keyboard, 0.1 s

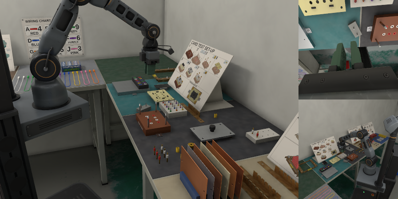R 0 370 1180, -2 100 0, 40 1 -92, 14. Base. Camera 557, 0 40 92, 100 1 0

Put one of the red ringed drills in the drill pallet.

> d7 f18 w1 e2
